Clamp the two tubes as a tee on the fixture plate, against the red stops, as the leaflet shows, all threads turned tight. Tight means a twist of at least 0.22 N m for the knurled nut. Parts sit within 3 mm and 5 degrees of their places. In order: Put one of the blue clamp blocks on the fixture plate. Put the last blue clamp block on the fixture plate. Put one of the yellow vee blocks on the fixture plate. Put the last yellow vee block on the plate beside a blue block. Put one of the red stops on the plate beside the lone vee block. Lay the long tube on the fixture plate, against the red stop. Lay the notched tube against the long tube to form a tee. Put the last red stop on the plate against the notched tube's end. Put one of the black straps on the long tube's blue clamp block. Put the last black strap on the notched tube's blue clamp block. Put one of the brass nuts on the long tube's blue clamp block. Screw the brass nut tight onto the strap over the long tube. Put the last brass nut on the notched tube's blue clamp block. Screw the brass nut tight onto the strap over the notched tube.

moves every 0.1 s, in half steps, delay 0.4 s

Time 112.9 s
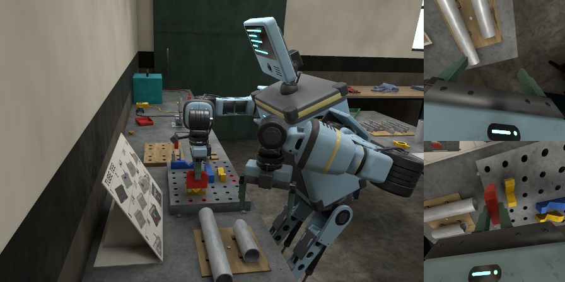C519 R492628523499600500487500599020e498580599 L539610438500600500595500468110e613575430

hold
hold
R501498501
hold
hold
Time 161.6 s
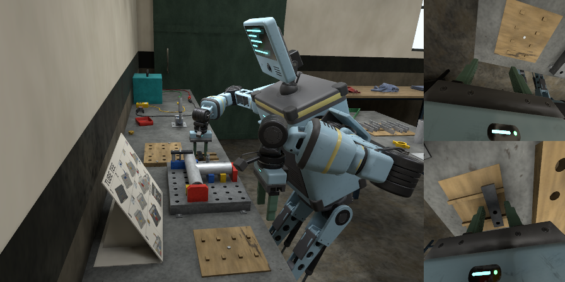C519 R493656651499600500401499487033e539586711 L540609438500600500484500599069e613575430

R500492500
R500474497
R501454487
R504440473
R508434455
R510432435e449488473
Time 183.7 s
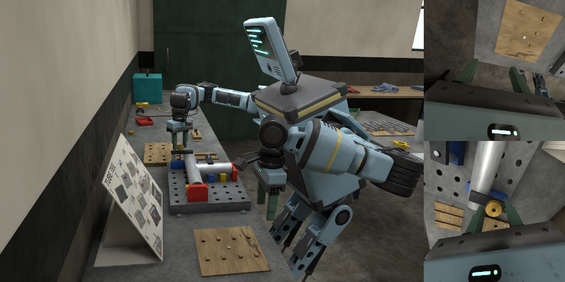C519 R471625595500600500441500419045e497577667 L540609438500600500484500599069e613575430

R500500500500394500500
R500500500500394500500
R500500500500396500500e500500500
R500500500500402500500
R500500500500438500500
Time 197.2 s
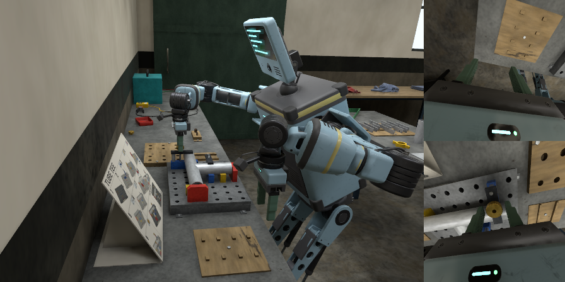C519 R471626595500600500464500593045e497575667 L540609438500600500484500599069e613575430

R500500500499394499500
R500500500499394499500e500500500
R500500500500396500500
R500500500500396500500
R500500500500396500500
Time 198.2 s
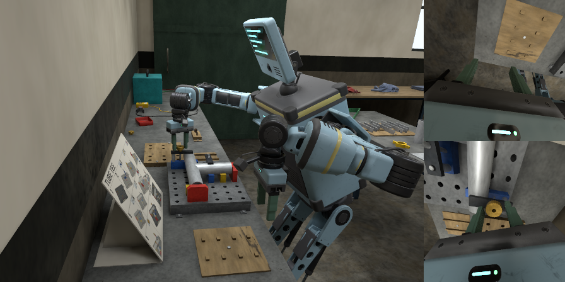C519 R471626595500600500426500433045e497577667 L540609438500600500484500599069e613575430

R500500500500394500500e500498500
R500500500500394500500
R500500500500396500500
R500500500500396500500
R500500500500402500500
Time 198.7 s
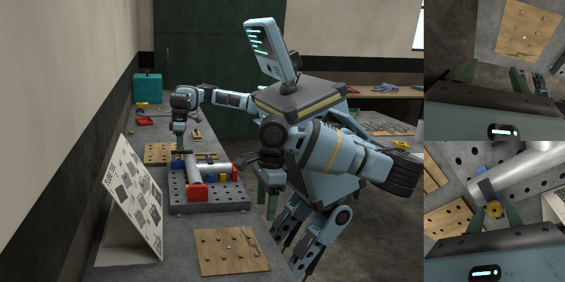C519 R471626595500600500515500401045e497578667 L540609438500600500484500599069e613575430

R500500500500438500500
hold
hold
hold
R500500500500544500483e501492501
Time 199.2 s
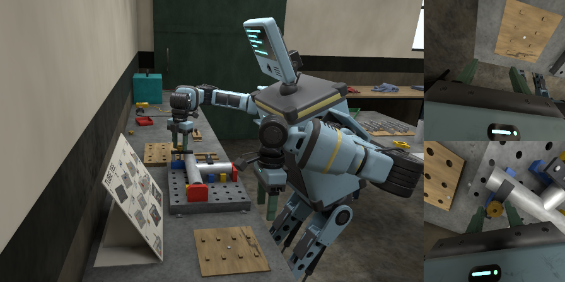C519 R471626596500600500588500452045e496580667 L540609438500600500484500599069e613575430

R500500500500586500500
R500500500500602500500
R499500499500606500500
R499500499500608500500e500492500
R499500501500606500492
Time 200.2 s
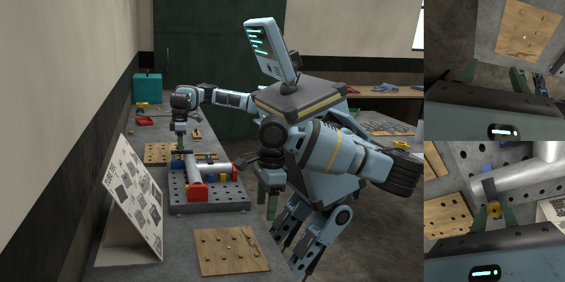C519 R471626595500600500502500400033e497578667 L540610438500600500484500599069e613575430

R499500501500606500500
R497500500501606501500
R499500499503606500500
R497500500501606499500e500490497
R497500500500606500500
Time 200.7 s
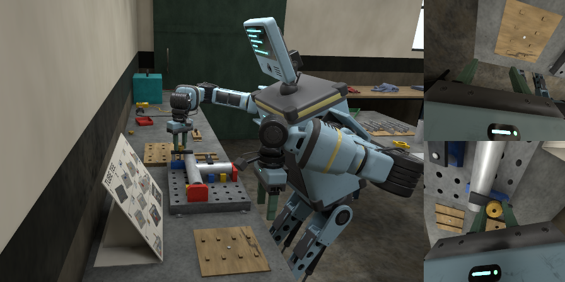C519 R471626595500600499413500450033e497577668 L540609438500600500484500599069e613575430

R497500500500604500500
R497500500501604501500
R497500500501606501500
R497500500500606500500e501490501
R497500500500606500500
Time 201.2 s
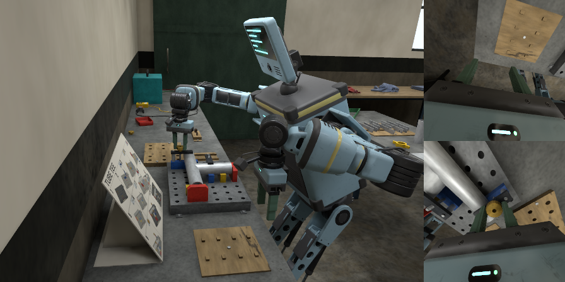C519 R471626595500600500410500544033e497576668 L540609438500600500484500599069e613575430

R497500500503602500500
R497500500503578500500
R497500500500550500500
R499500501500538500500
R497500500500536500500
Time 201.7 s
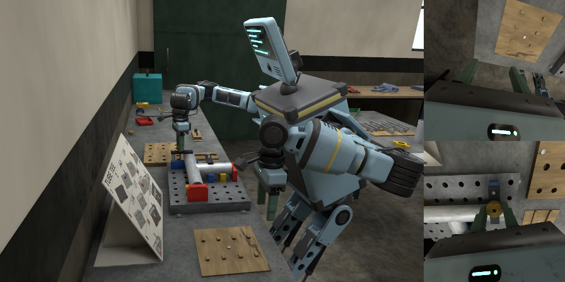C519 R471626595500600499486501599033e497574667 L540609438500600500484500599069e613575430

R497500500501534501500
R497500500501540501500
R497500500500564500500e500492497
R497500500501590499500
R499500501501602499500
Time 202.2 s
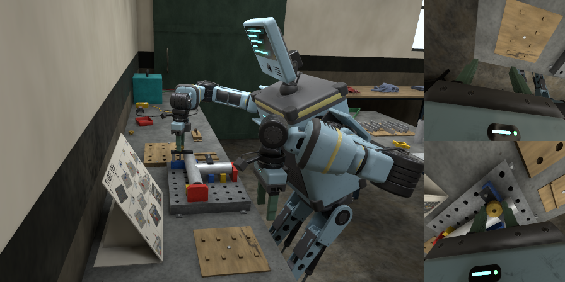C519 R471626595500600499528501596033e497574668 L540609438500600500484500599069e613575430

R499502501503604500500
R499502501503604500500e500492497
R499502501501600499500
R499500501500562500500
R499500501501524499500
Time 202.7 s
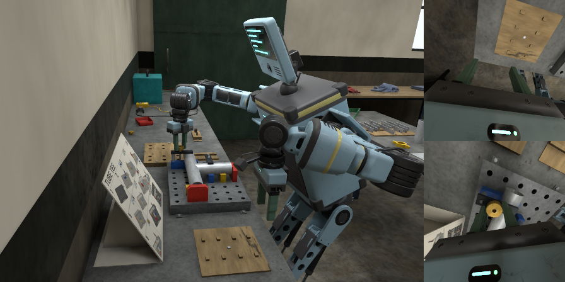C519 R471626595500600499586500551033e497573668 L540609438500600500484500599069e613575430

hold
hold
R499500501500456500512
R499500501500412500500e500500500
R499500501500394500500
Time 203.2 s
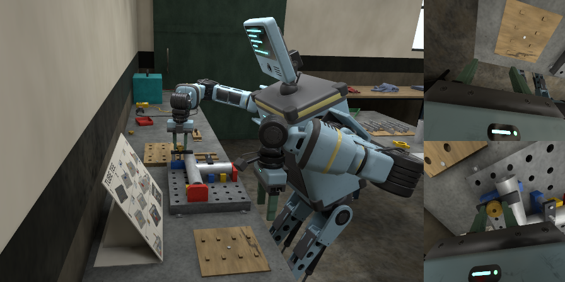C519 R471626595500600500600500496033e497572667 L540609438500600500484500599069e613575430

R500500500500394500500
R501502499501394499500
R501502499501394499500
R500500500499396499500e500502500
R499498501499396499500
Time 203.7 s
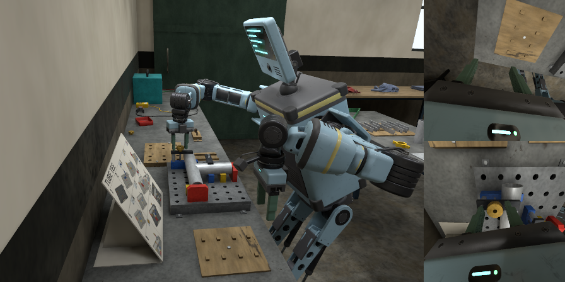C519 R471626596500600500584501554045e497573668 L540609438500600500484500599069e613575430

R500500500499394501500
R501502499500394500500
R500500500500396500500e500500500
R500500500500394500500
R500500500500396500500
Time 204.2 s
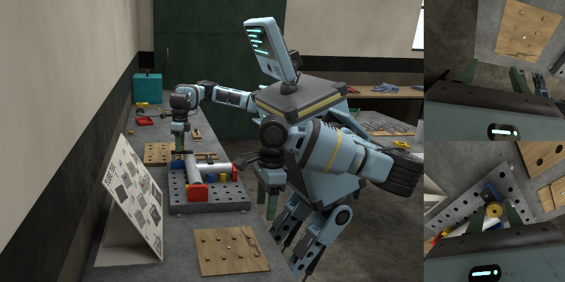C519 R471626595500600500503500600045e497575667 L540609438500600500484500599069e614575430

R500502500499396499500
R499500499499394499500
R500500500500394500500e500498500
R500500500500394500500
R500498500500394500500
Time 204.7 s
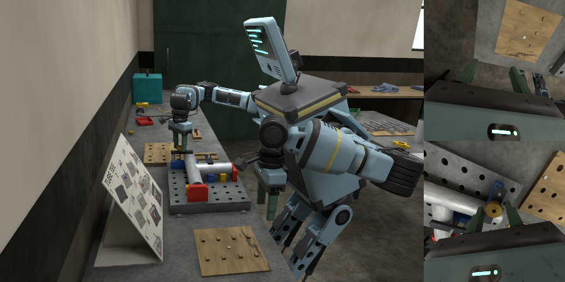C519 R471626595500600500419500558045e497576667 L540609438500600500484500599069e614575430

R500500500499394499500
R500500500499394499500
R500500500500396500500e500498500
R500500500499396501500
R500500500500394500500
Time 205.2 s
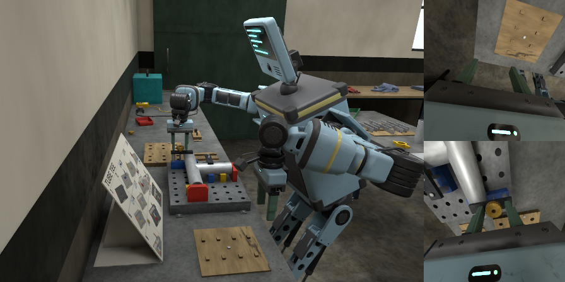C519 R471626595500600500406500465045e497577667 L540609438500600500484500599069e613575430

R500500500500394500500
R500500500500394500500
R500500500500394500500
R500500500500394500500e500498500
R500500500499394499500
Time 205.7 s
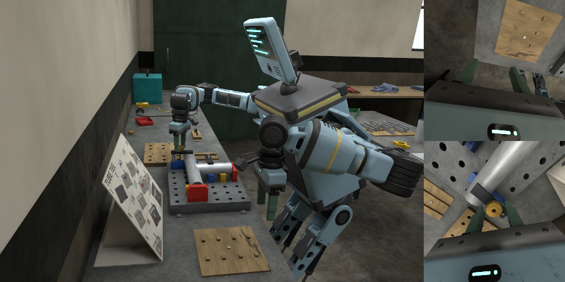C519 R471626595500600500476500403045e497578667 L540609438500600500484500599069e613575430

R500500500500396500500
R500502500500402500500
R500500500500438500500
hold
hold
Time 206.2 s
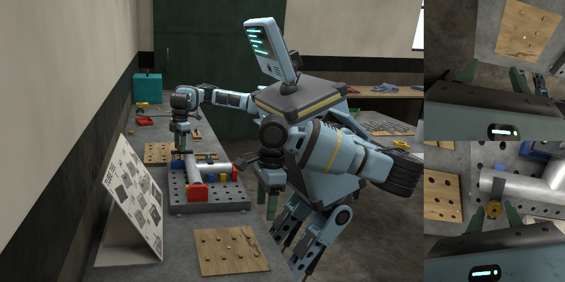C519 R471626595500600499567499426045e497579667 L540609438500600500484500599069e613575430

R500500500500500500500
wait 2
R500500500500544500483
R500500500500588500500e500494500
R500500500500604500500
R499500501500604500500
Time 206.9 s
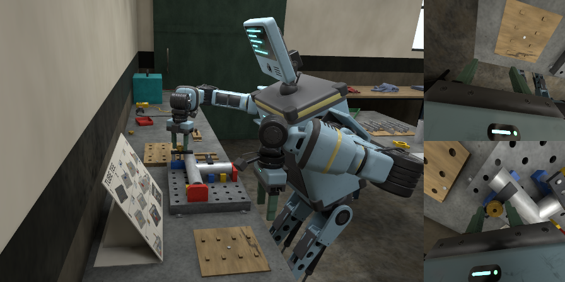C519 R471626595500600500590500456045e497580667 L540609438500600500484500599069e613575430

R500500500500604500500e501492501
R500500500501606499492
R500500500501606499500
R500500500500606500500
R500500500501606501500
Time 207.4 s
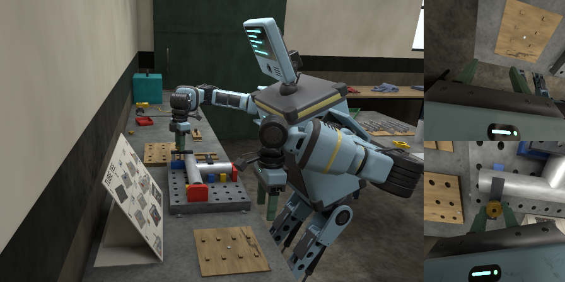C519 R471626595500600499531500405033e497578667 L540609438500600500484500599069e613575430

R500500500501606501500e501490501
R500500500500606500500
R500500500500604500500
R500500500501606499500
R499500499501606499500
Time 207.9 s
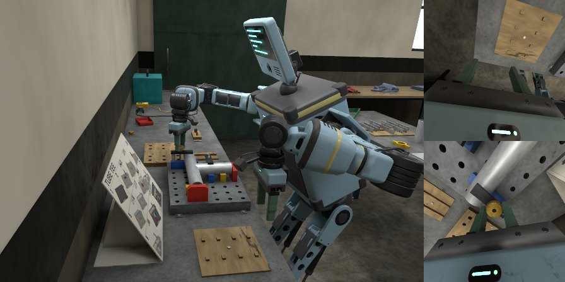C519 R471626595500600500438500421033e497577667 L540609438500600500484500599069e613575430

R499500499501606499500e498494496
R499502499500608500500
R499502499500606500500
R497502500500606500500e500492497
R500500500500488500500
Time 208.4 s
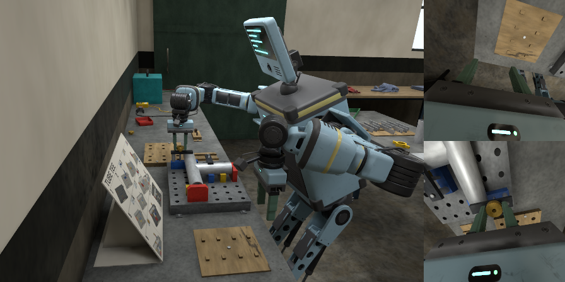C519 R471626595500600500400500496033e497577668 L540609438500600500484500599069e613575430

R500500500500444500504
hold
hold
hold
R500500500500516500490
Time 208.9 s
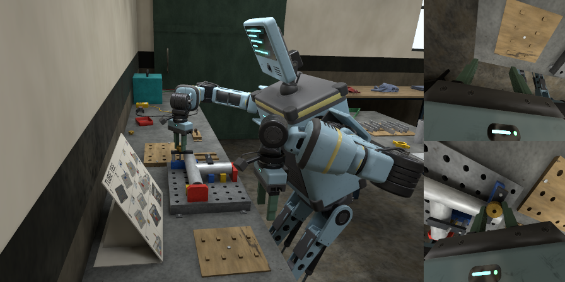C519 R471626595500600500415500553033e497576667 L540609438500600500484500599069e613575430

R501500501500534500500
R501500501500544500500
R500500500500544500500
R500500500500544500500
R500500500500542500500
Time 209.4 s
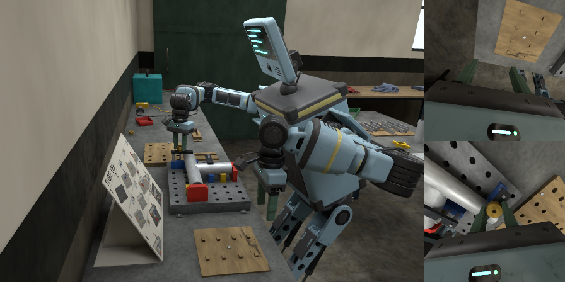C519 R471626595500600500416500554032e497576667 L540609438500600500484500599069e613575430

R500500500500532500500
R500500500500522500500
R500500500500518500500
R500500500500516500500
R500500500500516500500
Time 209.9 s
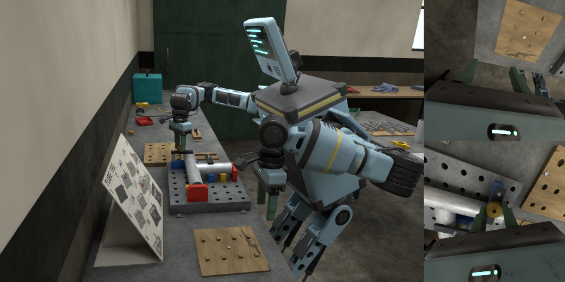C519 R471626595500600500440500580032e497576667 L540609438500600500484500599069e613575430

R500500500500516500500
R500500500500498500500
hold
hold
hold
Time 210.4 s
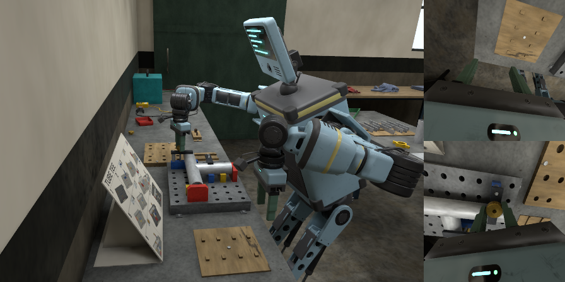C519 R471626595499600500453500588032e497576667 L540609438500600500484500599069e613575430

hold
hold
hold
R500500500500522500500
R500500500500546500500
R500500500500558500500
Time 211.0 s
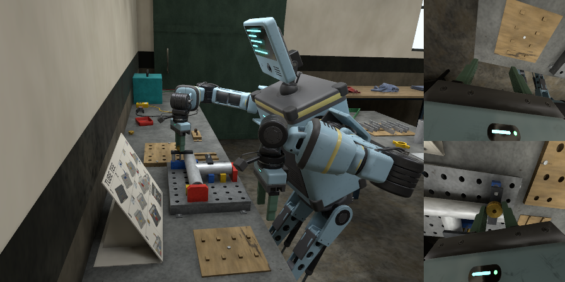C519 R471626595499600500452500588032e497576668 L540609438500600500484500599069e613575430

R500500500500556500500
R500500500500538500500
hold
hold
R500500500500504500517
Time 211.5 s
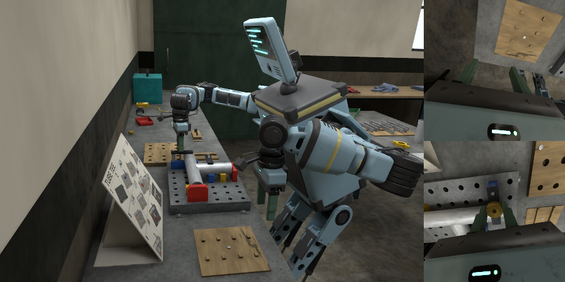C519 R471626595499600500484500599033e497576668 L540609438500600500484500599069e613575430

hold
hold
R500500500500500500500
R500496500
R500482500
